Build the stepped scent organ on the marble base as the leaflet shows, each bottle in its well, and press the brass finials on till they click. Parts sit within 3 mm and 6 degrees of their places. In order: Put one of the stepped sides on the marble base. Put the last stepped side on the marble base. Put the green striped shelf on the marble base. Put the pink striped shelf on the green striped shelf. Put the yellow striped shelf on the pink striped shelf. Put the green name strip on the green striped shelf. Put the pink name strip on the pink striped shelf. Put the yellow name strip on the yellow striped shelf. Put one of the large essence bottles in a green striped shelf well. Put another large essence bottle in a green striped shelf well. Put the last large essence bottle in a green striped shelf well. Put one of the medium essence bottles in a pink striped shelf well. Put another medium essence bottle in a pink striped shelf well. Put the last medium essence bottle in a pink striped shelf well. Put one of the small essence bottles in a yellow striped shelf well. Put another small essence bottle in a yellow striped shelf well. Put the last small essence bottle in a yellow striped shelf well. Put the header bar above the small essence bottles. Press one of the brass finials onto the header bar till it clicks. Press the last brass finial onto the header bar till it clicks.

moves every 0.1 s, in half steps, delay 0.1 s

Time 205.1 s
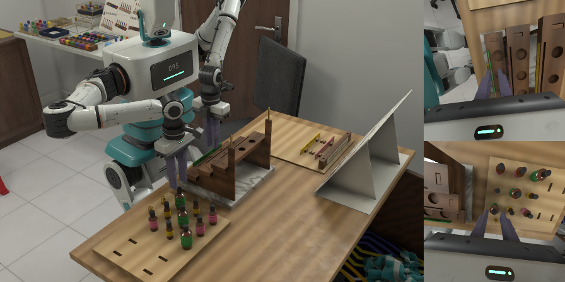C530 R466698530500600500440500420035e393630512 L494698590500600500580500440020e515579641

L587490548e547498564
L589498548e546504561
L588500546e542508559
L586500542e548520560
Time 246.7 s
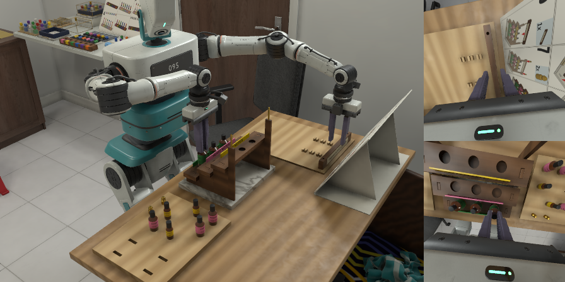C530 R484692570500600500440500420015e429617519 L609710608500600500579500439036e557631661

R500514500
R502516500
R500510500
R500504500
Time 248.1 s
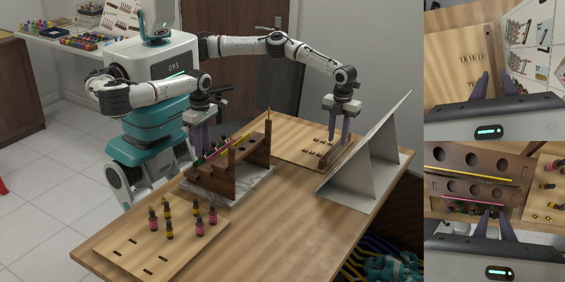C530 R484695570500600500440500420029e430619519 L609710608500600500579500439036e557631661

R505462474
R507472451
R510480427
R512486409
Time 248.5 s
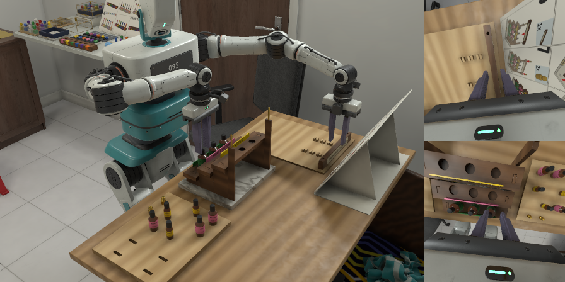C530 R485688564500600500440500420034e425617518 L609710608500600500579500439036e557631661

R515492403e463506488
R515496401e469506491
R515498399e481508494
R515506399
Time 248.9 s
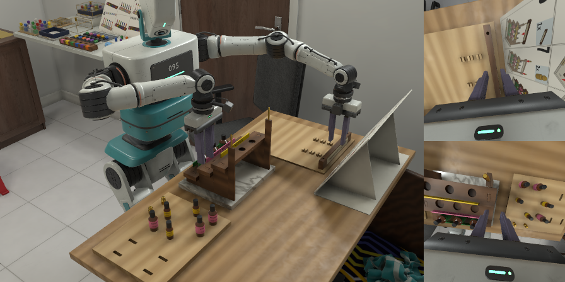C530 R488685543500600501440501420034e417619515 L609710608500600500579500439036e557631661

R515514401
R514524405
R511540419
R509552435
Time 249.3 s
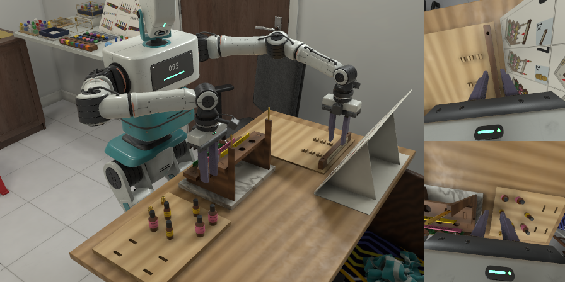C530 R490688521500600501440500420034e416622514 L609710608500600500579500439036e557631661

R507552456
R507544477
R503524490
hold
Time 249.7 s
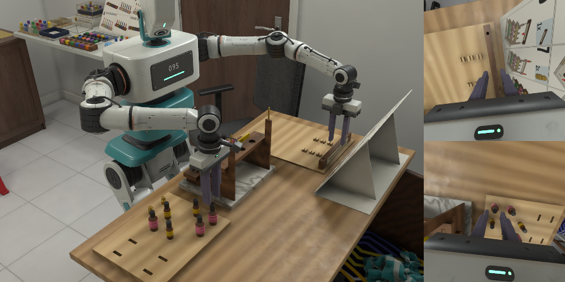C530 R492699510500600501440500420034e417628513 L609710608500600500579500439036e557631661

hold
R500500500
hold
hold
R500516500
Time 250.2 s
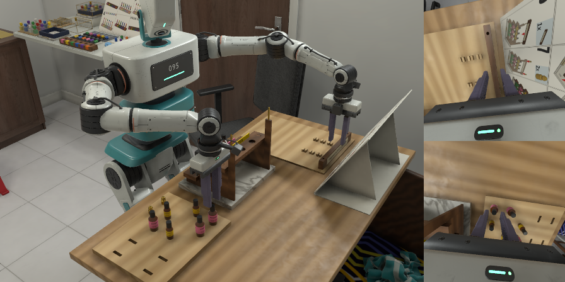C530 R492700510500600500440500420034e417628513 L609710608500600500579500439036e557631661

R500532500
R500536500
R502528500
R500516500
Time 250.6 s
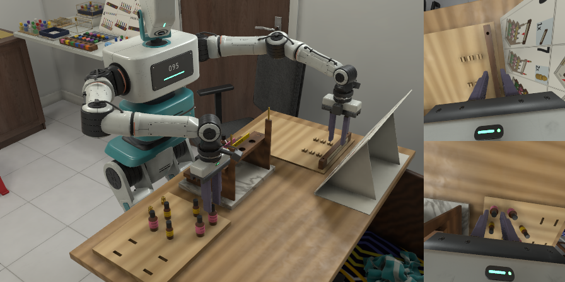C530 R492706510500600500440500420034e417631513 L609710608500600500579500439036e557631661

hold
hold
R502498500500500500466
hold
